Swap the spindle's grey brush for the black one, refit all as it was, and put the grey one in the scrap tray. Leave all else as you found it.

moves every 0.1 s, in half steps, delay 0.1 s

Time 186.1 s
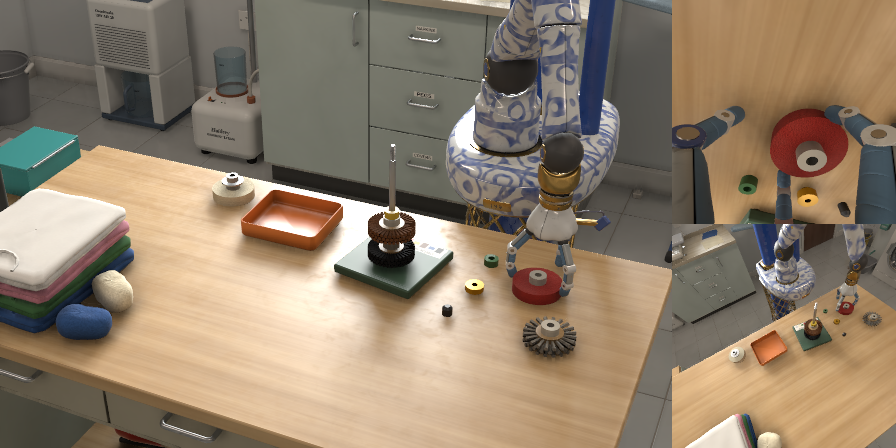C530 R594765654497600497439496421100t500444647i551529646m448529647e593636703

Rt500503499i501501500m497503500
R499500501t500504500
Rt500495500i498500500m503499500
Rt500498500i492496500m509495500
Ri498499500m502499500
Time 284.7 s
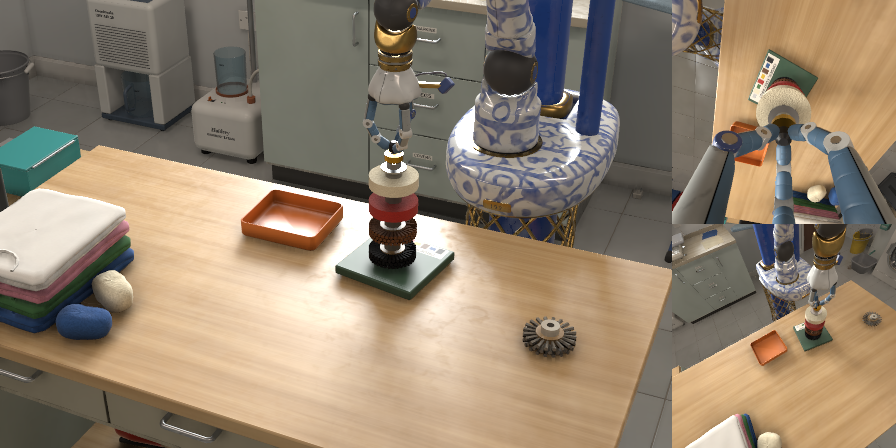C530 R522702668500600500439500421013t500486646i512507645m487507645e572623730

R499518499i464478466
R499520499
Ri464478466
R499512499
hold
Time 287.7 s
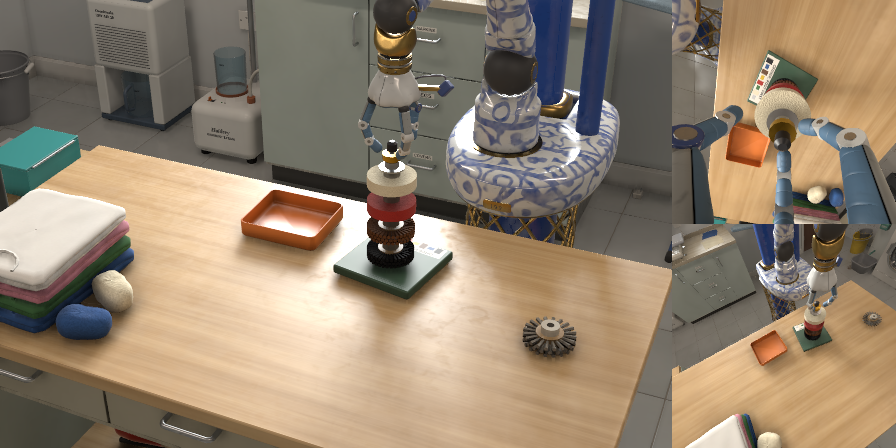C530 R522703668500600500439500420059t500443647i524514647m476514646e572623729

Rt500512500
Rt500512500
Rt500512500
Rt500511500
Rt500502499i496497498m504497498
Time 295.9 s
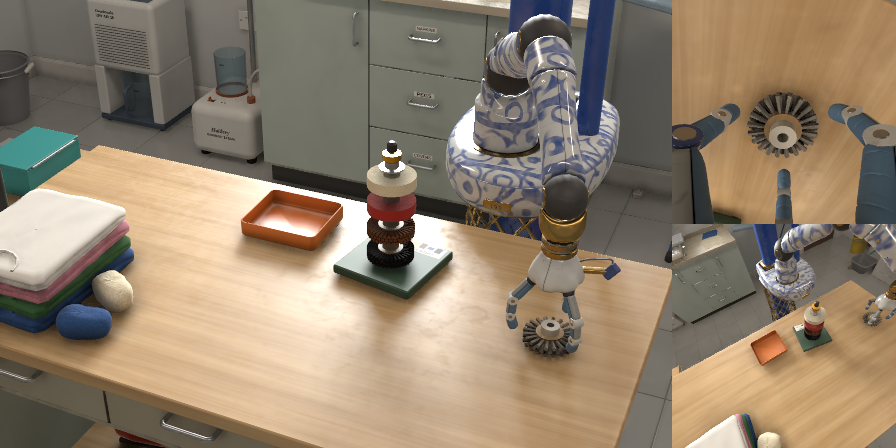C530 R588761609500600501439501421110t500437647i555532646m446531647e588660681

R500520500t500509500i492495500m507496500
R499512501t500512500i489494500m510494500
Ri489494500m510494500
R500500500t500501500i490494500m510494500
Rt500494500i498498500m502499500
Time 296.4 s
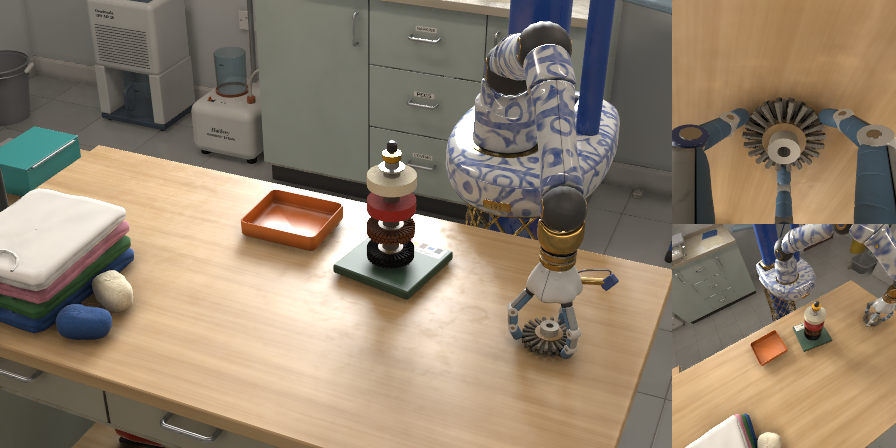C530 R587765609500600500439501421089t500448647i545526646m454526647e588663680

Rt500500499i493496500m507497500
Rt500508500i489494499m511494499
Ri486493498m513493498
R500496500t500513499i483491497m517491497
R500478500
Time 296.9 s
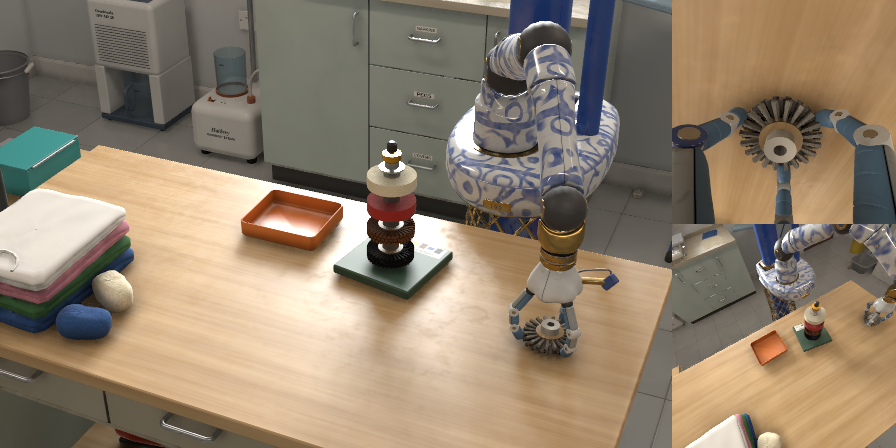C530 R588765609500600500439501421086t500445647i542523647m457524647e588663680

R500454500
R499428501m516490497
R500404500
R500392500
R500388500
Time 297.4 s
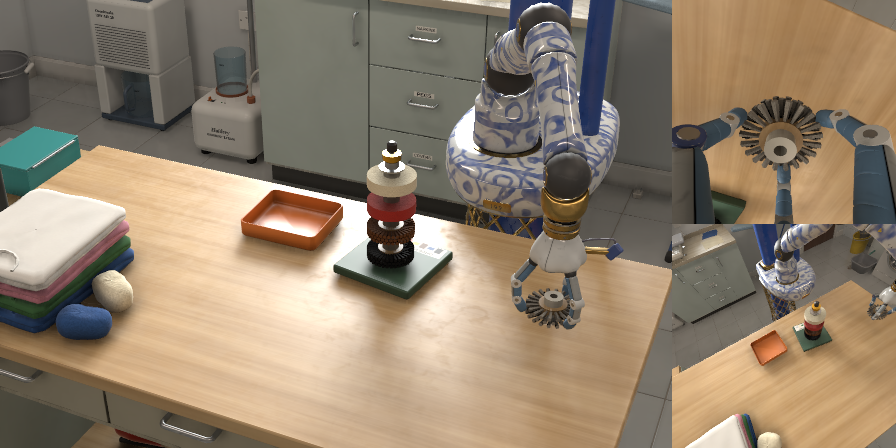C530 R588747609500600500439500421085t500446647i542524647m457525647e588656684

R500388500
R499388499
R499388499
R500390500
R500390500
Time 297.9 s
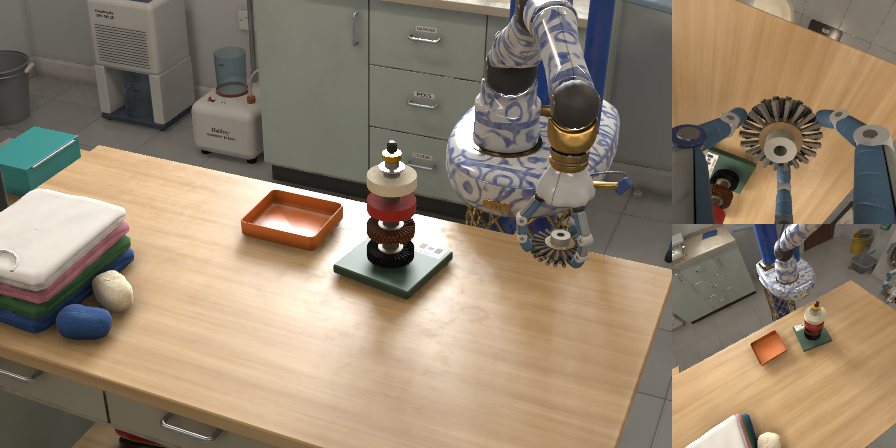C530 R587717609501600500439500420085t500446646i542524647m457525647e588648690

R499390499
R493390504
R484396512
R463412530
R441434548
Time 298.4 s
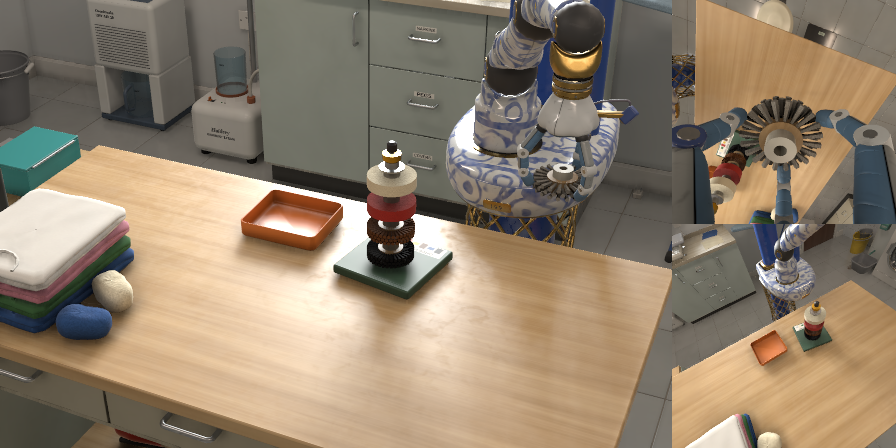C530 R585687611500600500440500420085t500446646i542524647m457525647e587650688

R422460563
R416484572
R415496573
R414498572
R414498572
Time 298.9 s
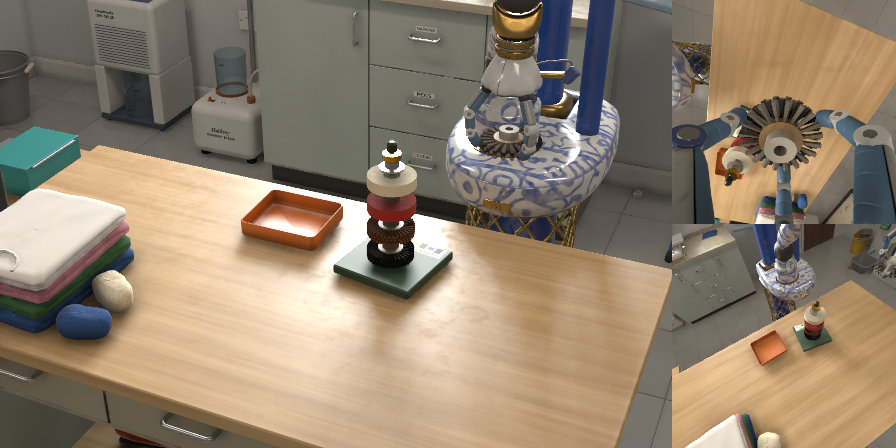C530 R564680629501600500439500420085t500446646i542524647m457525647e580634706

R415500573
R414500572
R414498572
R414498572
R414498572
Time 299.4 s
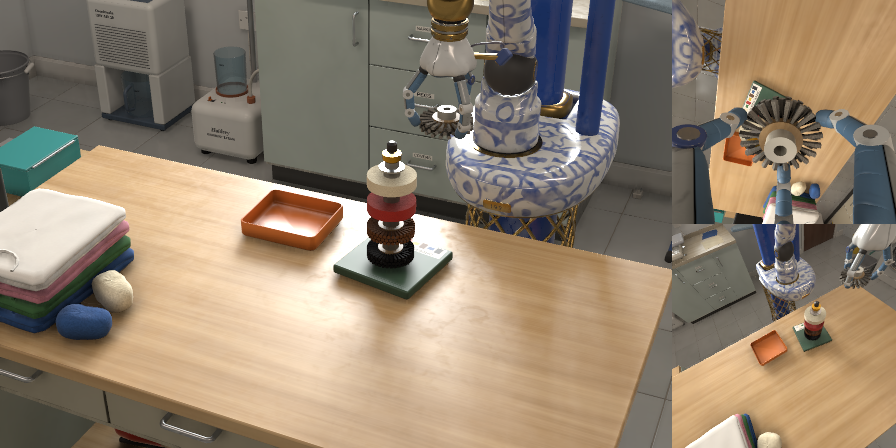C530 R541680649501600500440500420085t500446646i542524647m457525647e575626721

R414500572
R414500572
R416498572
R414498572
R415500570
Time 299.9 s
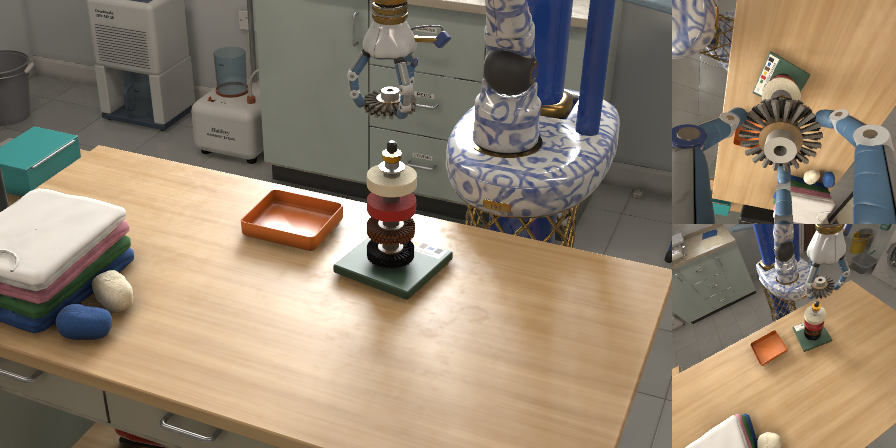C530 R518680669500600500440500420085t500446646i542524647m457525647e571623730

R414500572
R415498570
R414498572
R414500572
R415502570
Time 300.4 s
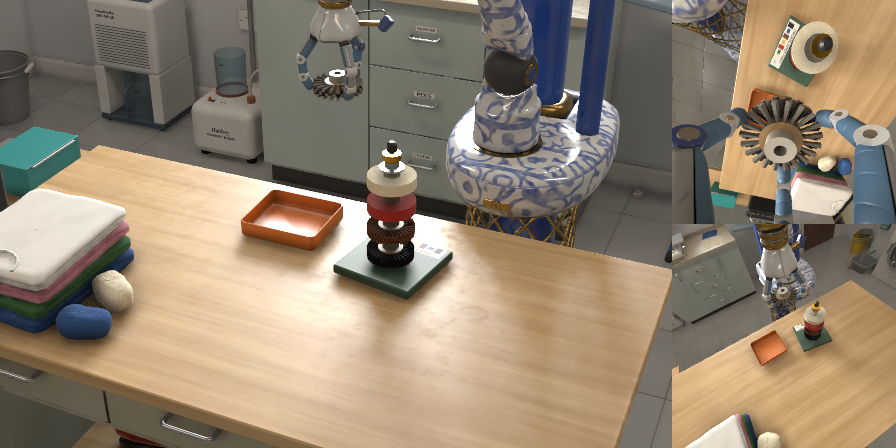C530 R497680687500600500440500420085t500446646i542524647m457525647e564625732

R417514569
R421532565
R440562550
R461588535
R483602517
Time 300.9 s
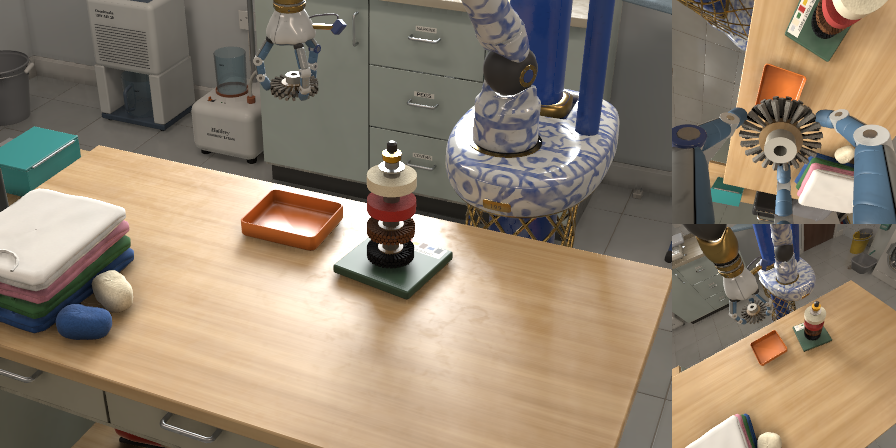C530 R475690706500600500440500420085t500446646i542524647m457525647e552629732

R494608506
R500610500
R503610500
R503610500
R503608500
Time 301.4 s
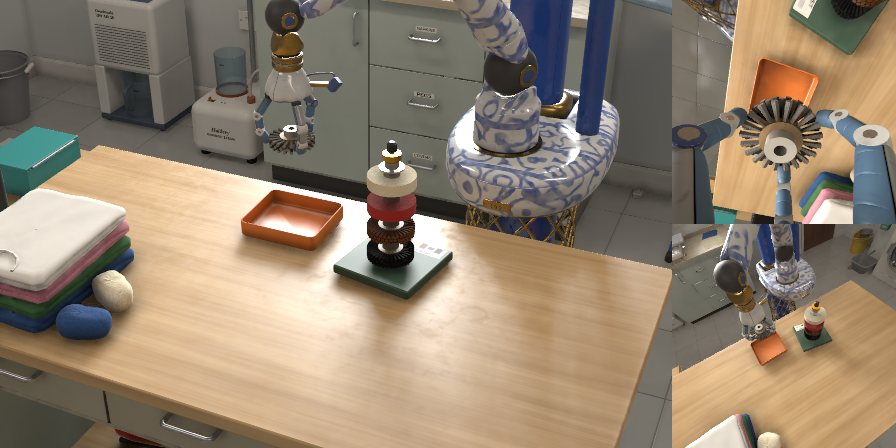C530 R473717707500600500439500420085t500446646i542524647m457525647e548632730

R501604499
R501596499
R501574501e478524480
R501550501
R501524499
